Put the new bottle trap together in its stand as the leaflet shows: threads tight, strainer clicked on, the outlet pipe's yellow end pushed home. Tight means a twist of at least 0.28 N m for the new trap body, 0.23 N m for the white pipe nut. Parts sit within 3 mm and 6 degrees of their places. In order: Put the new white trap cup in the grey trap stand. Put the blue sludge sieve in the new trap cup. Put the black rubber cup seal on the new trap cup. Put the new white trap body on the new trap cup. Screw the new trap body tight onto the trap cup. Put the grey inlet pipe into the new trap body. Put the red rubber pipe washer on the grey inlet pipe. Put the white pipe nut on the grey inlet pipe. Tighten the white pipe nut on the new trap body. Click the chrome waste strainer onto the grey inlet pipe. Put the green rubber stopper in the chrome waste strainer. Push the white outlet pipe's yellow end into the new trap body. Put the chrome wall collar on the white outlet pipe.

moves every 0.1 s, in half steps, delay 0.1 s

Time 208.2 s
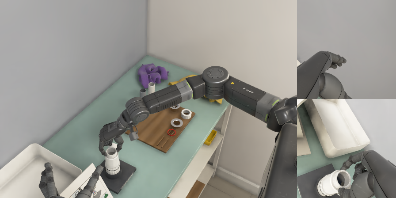C542 R469747451500600500400500496018t509523624i523569626m506544569r491540561l480539555e566685481 L461656362502483599600501498096t515512623i521394624m504394625r487393622l472396602e518733292

R503496502500530500500t512531490i497468487m500500497r499500497l500500498
R503498502500530500500i503470488m500500497l500500498
R503496502500528500500t511532489m500500497r500501497l500501498
R502496501500530500500
R503496502500530500500m500501498l500501499
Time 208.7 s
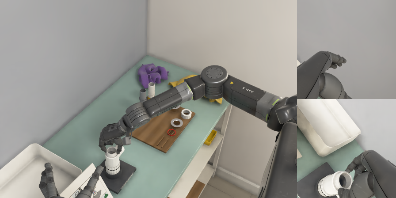C542 R469747451500600500402500521020t512521624i514569625m506544564r490541557l479540552e564684480 L461656362502483599600501498096t515512623i521394624m504394625r487393622l472396602e519733292

R503496502500524500500
R503496502502516501500t512533489i505470489r499501499l500501499
R503496502502512501500
R503496502500512500500
R503496499500512500500t514532489i501469488r500502499l500501499e491494492
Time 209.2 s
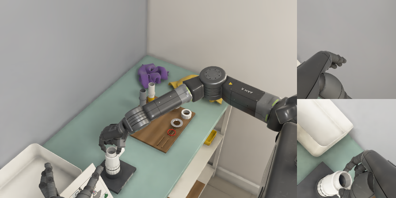C542 R469747451500600500406500534020t510522624i519569626m506545563r490542556l478541551e563684478 L461656362502483599600501498096t515512623i521394624m504394625r487393622l472396602e519733292

R503496499500512500500
R503496499500512500500
R503496499500512500500t513532489i496467486
R503498499500510500500
R503498499500510500500t516532489i497467486
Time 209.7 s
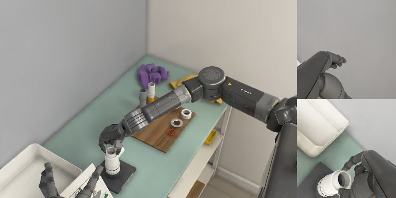C542 R469747451500600500409500542019t510523624i519569626m506545563r490543556l478542550e561683477 L461656362502483599600501498096t515512623i521394624m504394625r487393622l472396602e518733292

R503496502500512500500t518533489i501469488
R503498502500498500500
Rt520533488i503470488
Rt514533488i505473490
Rt508532488i499469487
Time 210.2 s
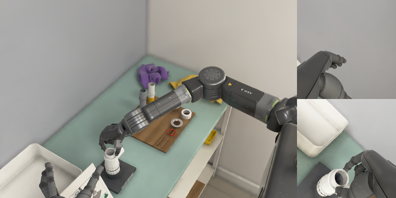C542 R469747452500600500409500542019t523522624i527568626m506545563r490543556l478542550e562683477 L461656362502483599600502498096t515512623i521394624m504394625r487393622l472396602e518733292

Rt505532489i494466485
Rt506522493i499473490
Rt504507499i502493499
R503500499t504500500i505501501
Rt504499500i504502500
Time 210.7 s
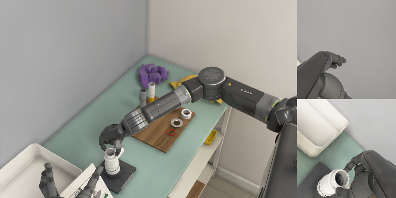C542 R469747451500600500409500542022t518521625i521570626m506545563r490543556l478542550e561683477 L461656362502483599600501498096t515512623i521394624m504394625r487393622l472396602e518733292

Rt503499500i502502500
Rt502498500i502502500
Rt500493500i500506500m500499502r500499502l500499501
Rt497493500i497508500m500499506r500498504l500499503
Rt495497500i494506500m500498507r500496505l501498506
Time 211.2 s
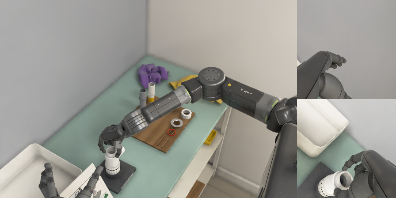C542 R469748450500600500409500542031t520514625i522577626m506544566r490542558l478541552e561684477 L461656362502483599600501498096t515512623i521394624m504394625r487393622l472396602e518733292

Ri495501499m500499507r500498506l500499504
Ri496499499m500500505r500500504l500500502
Rt499501500r500501503l500500502
R503496502t499501500i498500500r500500502
Rm500500501r500500502
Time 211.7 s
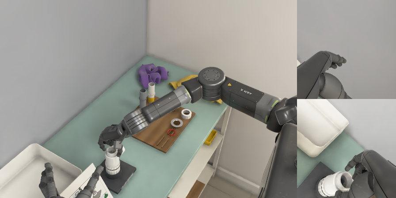C542 R469747451500600500409500542031t516515625i516579625m506543574r490540564l478540557e561684477 L461656362502483599600501498096t515512623i521394624m504394625r487393622l472396602e518733292

Rr500500502l501500502
hold
hold
R499498497t500501500i500499500l500499501
R499498495500498500500t500506499i500494499m500500499r500500499l500499500
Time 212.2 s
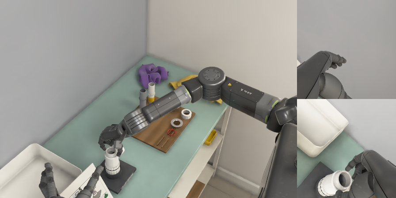C542 R469747451500600500409500542031t515515625i515578625m506543574r490540566l479539559e561684477 L461656362502483599600501498096t515512623i521394624m504394625r487393622l472396602e518733292

R501498494500496500500t500502500i500498500m500501500r500499500
R501498498500488500500r500499500
R503498499500458500500m500500501r500500501
R503498502498428499500i500501500r500501500l500500501
R503498502497418501500e523500523
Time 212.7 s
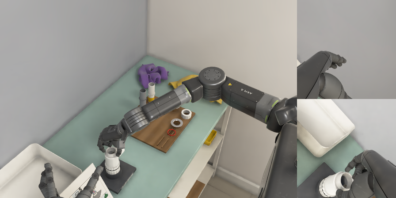C542 R469747449501600500401501517028t515517625i515576625m506544575r490540566l479539559e563685479 L461656362502483599600501498096t515512623i521394624m504394625r487393622l472396602e518733292

R502496501499420502500
R500494500500436504500
R502498501499466502500
hold
hold
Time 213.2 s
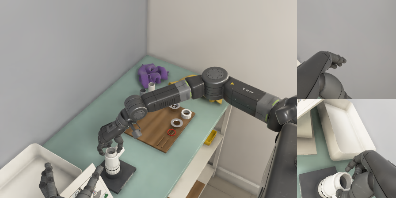C542 R469747450500600500403500474028t515517625i515577625m506544575r490541566l478539560e565686481 L461656362502483599600501498096t515512623i521394624m504394625r487393622l472396602e518733292

hold
hold
Rt500503500i500498500
R503498499500502500500t500505500i500495500
Rt500505500i500495500
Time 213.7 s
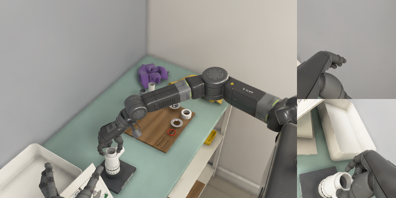C542 R469747450500600500403500475025t515519625i515575625m506544575r490541566l478539560e565686481 L461656362502483599600501498096t515512623i521394624m504394625r487393622l472396602e518733292

R503498499500502500500t500505500i500495500
R503498502500504500500t499500500i500499500
R503498502500506500500t500511498i501489498m500500498r500500499l501500499
R503498502500516500500t502523494i503477494m500500497r500500497l501500497e500486500
R502498501500524500500t503532489i504470489m500500497
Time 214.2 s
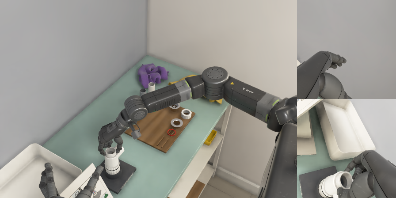C542 R469747450501600500402501480020t515522624i515571625m507543573r490541565l479539559e565685481 L461656362502483599600501498096t515512623i521394624m504394625r487393622l472396602e518733292

R502496501500528500500t504531490m500500497r500500497l501500497
R502496501500530500500t505532489i505469489m500500497r500500497l501501497
R502496501501532503500t507532489i505470489m500500497r500500497
R502496501501530503500m500500497r500500497l500500498
R503496502500530500500t509529491i503473491m500500497r500500497l500500498
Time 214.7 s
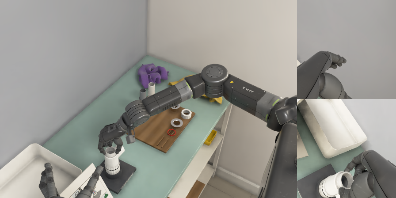C542 R469747449500600500400500506018t510523624i514570625m507544568r490540560l479540554e564683480 L461656362502483599600501498096t515512623i521394624m504394625r487393622l472396602e518733292

R503496502500530500500t510532489i505471489m500500497l500500498
R503496502500524500500t512532489i505471490m500500497r500501498l500501498
R503498502500516500500
R502496504500512500500t514532489m500501498r499501498l500501499
R503498502500512500500e491494492
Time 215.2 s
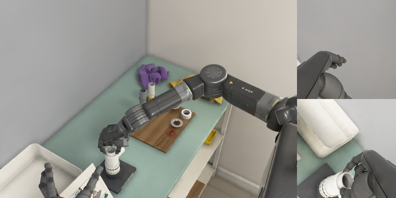C542 R469747450500600499403500523017t509524624i519569625m507544564r490541557l479541552e563682479 L461656362502483599600501498096t515512623i521394624m504394625r487393622l472396602e518733292

R502498501500512500500t515531489i501471489m500501499r499501499l500501499
R503498499500512500500
R502496501501512498500
R503498502501512498500t517532489r500501499
R503498502500500500500
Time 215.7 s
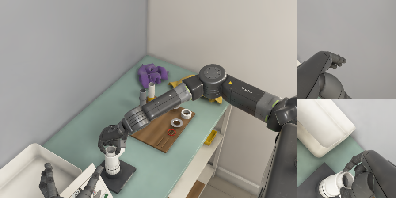C542 R469747450500600500405500531018t509524624i519569625m507545563r490542556l478542551e562681477 L461656362502483599600501498096t515512623i521394624m504394625r487393622l472396602e518733292

hold
R503498502t518532488r500501500
hold
Rt519532488
R503498499500502500500t513527491i500474490
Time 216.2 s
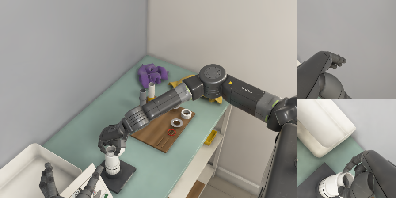C542 R469747449500600499404500528000t525543619i519555622m507545563r490543556l478542551e562681478 L461656362502483599600501498096t515512623i521394624m504394625r487393622l472396602e518733292

Rt493493503i499503501
Rt485475508i501516505
Rt486474507i500518505m500500502r500499501l500499501
Rt489478504i501515503m500499502r500499502
Rt491484501i501508500l500500501
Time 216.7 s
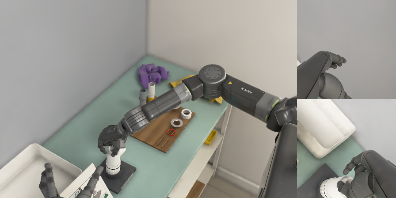C542 R469747449500600500404500529022t515521624i518572626m507544565r490542557l478541552e562681478 L461656362502483599600502498096t515512623i521394624m504394625r487393622l472396602e518733292

Rt494488500i500509500m500499503r500499502l501499503
Rt500494500i498506500m500500506r500497503
Rt502498500i497502500m500500506r500497504
Ri498500500m500500506r500500506l501498503
Ri499500500
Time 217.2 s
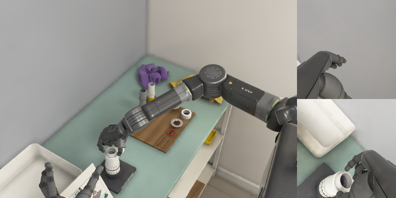C542 R469747450500600500404500529031t514515624i516578626m507544572r490539562l479539555e562682478 L461656362502483599600501498096t515512623i521394624m504394625r487393622l472396602e518733292

Rt501501500i499500500r500501503l500500502
R503498499r500500502l500500502
hold
Rm500500501l500500502
hold
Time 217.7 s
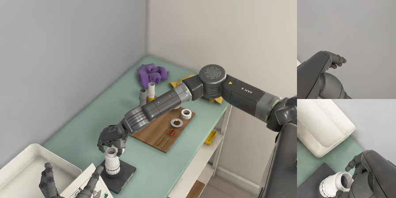C542 R469748449500600500404500529030t515515624i515578626m507543574r490540566l479538559e562682478 L461656362502483599600501498096t515512623i521394624m504394625r487393622l472396602e518733292

Rl500501501
hold
R502494501t500498500i500502500
R502486501
R504476505499502502500
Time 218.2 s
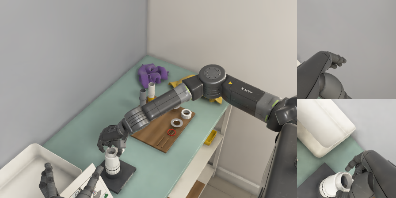C542 R469747449500600500404500529032t515514624i515580626m507543574r490540566l478539560e562681478 L461656362502483599600501498096t515512623i521394624m504394625r487393622l472396602e518733292

R510470518497504501500
R517468538495508501500
R524472564493514503500
R534482584490520505500e550490545
R539492601487524506500
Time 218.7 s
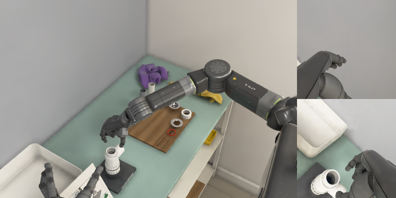C542 R473740460497600495407499538033t515514624i515580626m507543574r490540566l478539560e569679485 L461656362502483599600501498096t515512623i521394624m504394625r487393622l472396602e518733292

R541498609486526508500
R543504610486526508500
R542500612487526506500
R543500610488526509500e561506535
R545500611488528509500e557502530
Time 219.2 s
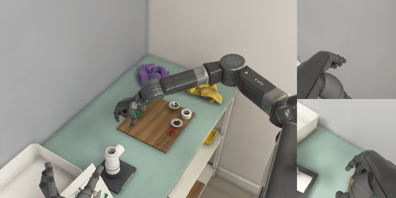C542 R482741488489598485419500558033t515514624i515580626m507543574r490540566l478539560e585681496 L461656362502483599600502498096t515512623i521394624m504394625r487393622l472396602e519733292

R543500610489526510500
R541498609489526510500
R544504609489526510500
R543502610488528512500
R544500609490526513500e537506513
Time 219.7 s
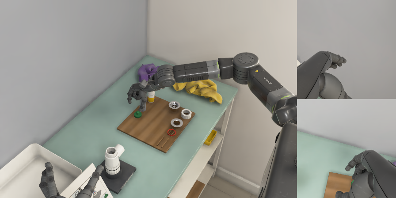C542 R493742518474594479436500577033t515514624i515580626m507543574r490540566l478539560e599684501 L461656362502483599600502498096t515512623i521394624m504394625r487393622l472396602e518733292

R542500608491526511500
R544498609493526512500
R541500602493526512500
R539502594493524512500
R530500574494520510500
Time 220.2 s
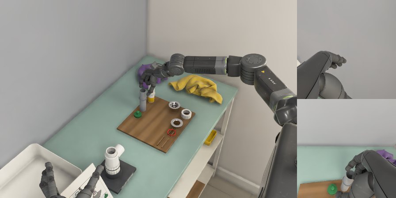C542 R503742544460589479454501589033t515514624i515580626m507543574r490540566l478539560e605686503 L461656362502483599600502498096t515512623i521394624m504394625r487393622l472396602e518733292

R522498553498514508500
R513498529500508504500
hold
hold
hold
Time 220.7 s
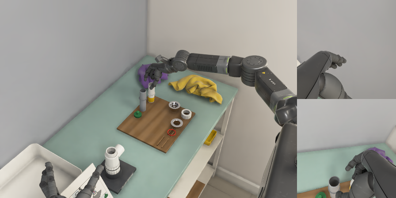C542 R505742550457588480459500591033t515514624i515580626m507543574r490540566l478539560e606688503 L461656362502483599600502498096t515512623i521394624m504394625r487393622l472396602e518733292

hold
hold
R499496497
R500496496
R500496496
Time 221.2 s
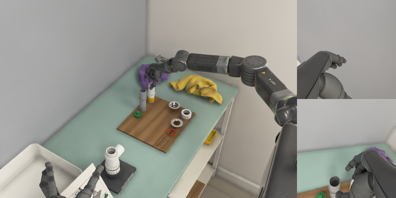C542 R505742549457588480459500591033t515514624i515580626m507543574r490540566l478539560e606687503 L461656362502483599600501498096t515512623i521394624m504394625r487393622l472396602e518733292

hold
hold
R498504499t500501500i500499500
R494512499t501507500i501493500m500500499r500500499l501500499e485500498
R487526494t500503500i500498500m499500500r499500500l501500500
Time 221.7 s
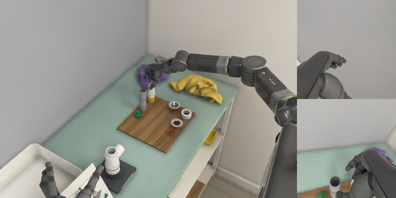C542 R504744549457588480459500591030t515515624i515578626m507543574r490540566l479539559e605688502 L461656362502483599600502498096t515512623i521394624m504394625r487393622l472396602e518733292

R483532494t500507499i500494499m500500499r500500499
R481540493t500499500i500501500m500500501r500500501
R483536494i500502500
R485528493
R493516496
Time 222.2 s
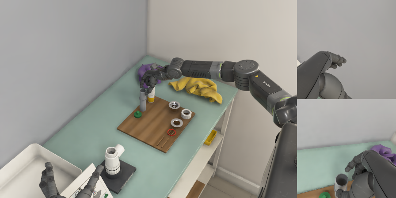C542 R499753548457588480458500591028t515517624i515577625m506543575r490540567l479539559e599692500 L461656362502483599600501498096t515512623i521394624m504394625r487393622l472396602e518733292

R497506498
Rr500500499
hold
hold
hold
